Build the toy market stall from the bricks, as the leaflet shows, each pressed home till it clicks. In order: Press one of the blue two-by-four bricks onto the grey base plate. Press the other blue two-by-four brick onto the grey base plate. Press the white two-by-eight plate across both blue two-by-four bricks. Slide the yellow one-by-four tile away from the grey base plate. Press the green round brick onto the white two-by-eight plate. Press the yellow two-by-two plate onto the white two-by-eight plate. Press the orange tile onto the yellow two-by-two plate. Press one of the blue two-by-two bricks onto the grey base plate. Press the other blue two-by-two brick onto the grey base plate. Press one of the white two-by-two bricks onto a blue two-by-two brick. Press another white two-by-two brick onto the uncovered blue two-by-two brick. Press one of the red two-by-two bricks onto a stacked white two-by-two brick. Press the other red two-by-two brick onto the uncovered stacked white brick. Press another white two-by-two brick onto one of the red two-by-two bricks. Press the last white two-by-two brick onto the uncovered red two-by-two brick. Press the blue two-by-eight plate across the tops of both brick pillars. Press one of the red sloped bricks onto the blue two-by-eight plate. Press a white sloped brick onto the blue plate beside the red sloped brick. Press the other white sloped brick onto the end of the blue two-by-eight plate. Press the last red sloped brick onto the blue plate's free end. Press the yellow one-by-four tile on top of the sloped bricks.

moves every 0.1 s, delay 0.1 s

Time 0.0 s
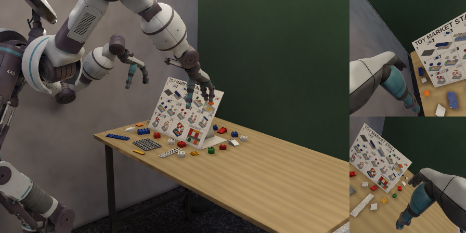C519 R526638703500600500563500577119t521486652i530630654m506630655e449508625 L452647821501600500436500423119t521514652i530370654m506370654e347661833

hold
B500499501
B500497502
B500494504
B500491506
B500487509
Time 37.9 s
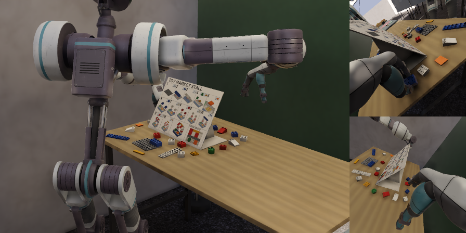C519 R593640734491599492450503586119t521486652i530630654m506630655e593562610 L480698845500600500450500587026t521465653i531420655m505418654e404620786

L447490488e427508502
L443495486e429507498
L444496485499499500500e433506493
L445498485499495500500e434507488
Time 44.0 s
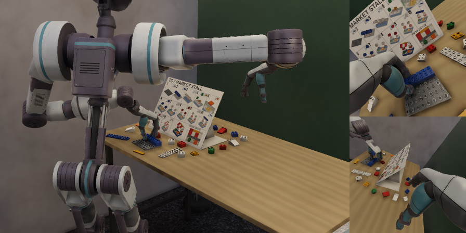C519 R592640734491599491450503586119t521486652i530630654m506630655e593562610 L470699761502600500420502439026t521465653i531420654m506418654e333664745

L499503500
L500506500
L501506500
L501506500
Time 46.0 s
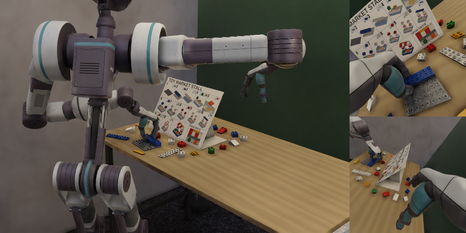C519 R592641734491599491450503587119t521486652i530630654m506630655e593562610 L470700761501600500421501439026t521466653i530420654m506418654e334665744

L499502500t500500499i500499500m500499500
Li500499500m500499500
Lt500500499i500499500m500499500
Lt500502500i500498500m500498500
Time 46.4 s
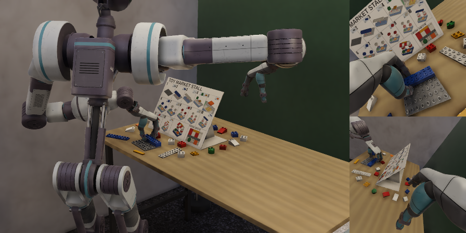C519 R592640734491599492450503587119t521486652i530630654m506630655e593562610 L470701761502600500421502439030t520468652i530418654m506417654e333665743

Lm500497500
Lm500499500
Li500499500
L500498500i500498500e500496504
L500488500t501501500m500500501
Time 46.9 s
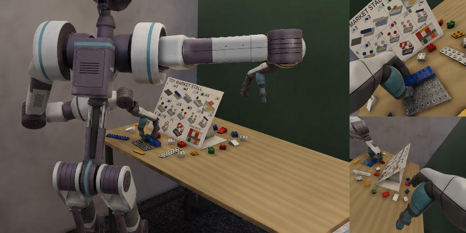C519 R592640734491599492450503586119t521486652i530630654m506630655e593562610 L470701761502600500421502439033t520469653i530416654m506415654e333665743

L500479500t501499501i499501500
L500484499t501496500i499504500m500504500
L499493499t501496500m500505500
L498499500t500496500i500504500m500505500
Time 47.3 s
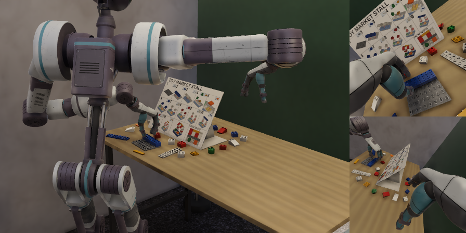C519 R592640734491599492450503586119t521486652i530630654m506630655e593562610 L470695761502600501421502439032t521468653i530416654m506415654e334663746

L498501500500500501500t500497500i500504500m500505500
Lt500497500i500504500m500505500
Lt500497500i500504500m500505500
Lt500497500i500504500m500505500
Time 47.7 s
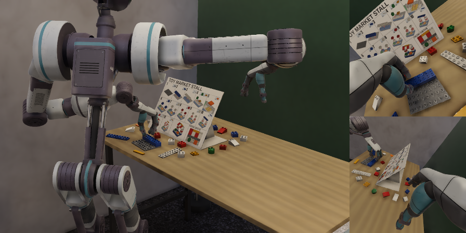C519 R592640734491599492450503586119t521486652i530630654m506630655e593562610 L469694761501600500421501439022t521464653i530422654m506422654e334663746

Lt500496500i500504500m500505500
Lt500496500i500505500m500505500
L500501500500500501500t500496500i500505500m500505500
Lt500496500i500505500m500505500
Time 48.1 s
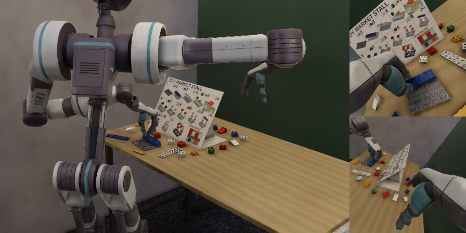C519 R592640734491599492450503586119t521486652i530630654m506630655e593562610 L469694761501600500421501439012t522460653i530427655m506429655e334663746

Lt500496500i500505500m500505500
L500503500t500496500i500505500m500504500
L500506500t500496500i500504500
L500508500t499496500i500503500
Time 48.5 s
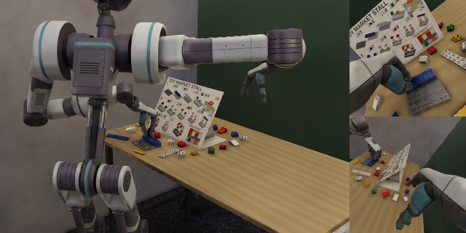C519 R592640734491599492450503586119t521486652i530630654m506630655e593562610 L469695761500600500421500439001t522455653i530433655m506435655e334663746

L499510500t499496500
L499512499t500496500
L498515499t501494498i500504499m500502499
L498517498t502486495i500509497m500504498
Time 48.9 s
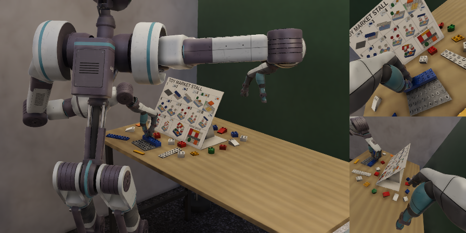C519 R592640734491599492450503586119t521486652i530630654m506630655e593562610 L470696762501600501421502439000t521452654i529436655m506436654e334663745

L498519498t503476490i500514493m500507496
Lt503474490i499516493m500508497
hold
L498518499t504475490
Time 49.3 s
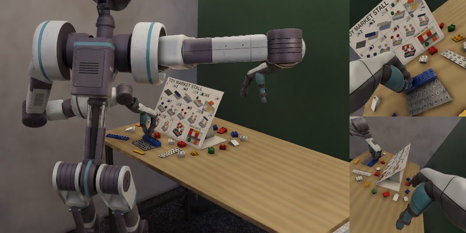C519 R592640734491599492450503586119t521486652i530630654m506630655e593562610 L470696761502600501421503439000t520451653i530439654m506441652e334664745

hold
L495516502
L495509502
L496500502t504483495i503506497m501499500
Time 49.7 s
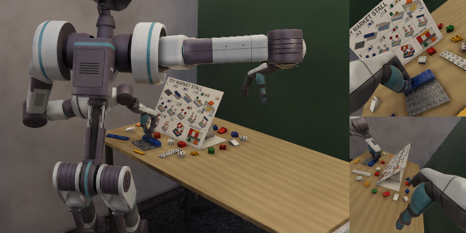C519 R592640733491599492450503587119t521486652i530630654m506630655e593562610 L470696761502600501421502439000t519452653i526440653m506442652e334664745

L497496502499500502500e500495506
L499492501t504483494i502508496e501494507
L500484500t504482493i500511495m500502498e503494508
L500478499t504480492i499513495m500503498e504495509
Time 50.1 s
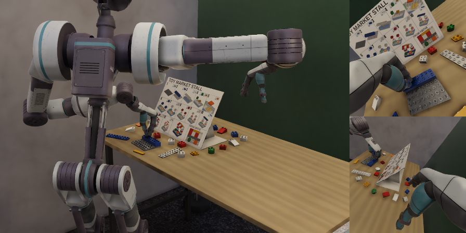C519 R592640734491599492450503586119t521486652i530630654m506630655e593562610 L469695761500600500421500439000t520449653i529437654m506440653e334663747

L500478499t504477490i499516493m500505497e504495509
L500481500t504477490
L500489500t504481492i501513494m500503498
L500497500t503488495i502508497m500501500
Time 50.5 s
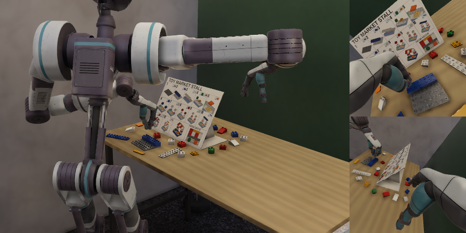C519 R592640734491599492450503586119t521486652i530630654m506630655e593562610 L469685761500600500421500439000t519448652i527437654m506440652e336661750

Lt502495498i502503499m500498501
Lt501501499i501499500m500497501
Li500499500m500497501
Lt500507501i501490503m500500499
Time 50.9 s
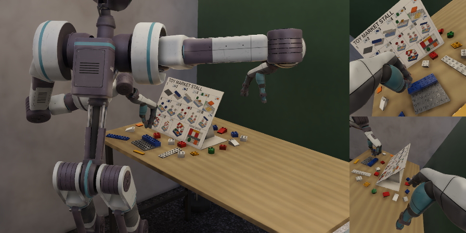C519 R592640734491599492450503586119t521486652i530630654m506630655e593562610 L469685761500600500421500439000t520450652i531436654m506438653e336660751

Lt500523504i500472505m501512482
Lt500548503i498452502m502515459
Lt501551500i494454498m501506449
Lt501539496i492464494m501496462
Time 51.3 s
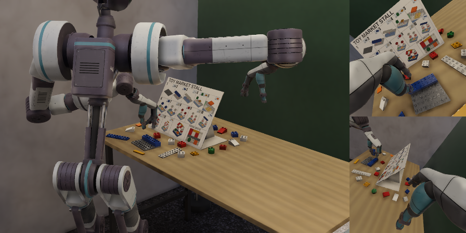C519 R592640734491599492450503586119t521486652i530630654m506630655e593562610 L469685761500600500421500439025t520474656i531407659m507450632e336660751

Lt501521496i494481495
Li496491497m501497494
hold
L500499500t500497501i499502500
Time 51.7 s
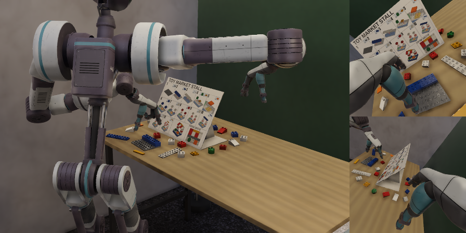C519 R592640734491599492450503586119t521486652i530630654m506630655e593562610 L469685761500600500421500439084t521513652i523371653m508446594e336660751

L500495500t500493502i499506502
L501491498500501500500t500490501i500508501m500501500
L504490494500505500500t500489500i500510501
L507491488499510499500t500489500i500510500
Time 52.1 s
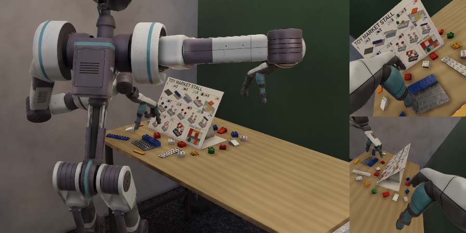C519 R592640734491599492450503586119t521486652i530630654m506630655e593562610 L469683761500600500420500439076t521507654i521376654m509445593e337660751

L510495484499515499500t500490500i500510500
L510499482498517500500t500490500i500510500
L511503482498518500500t500491498i500510498
L511504482498518499500t501490492i500510492e504492510
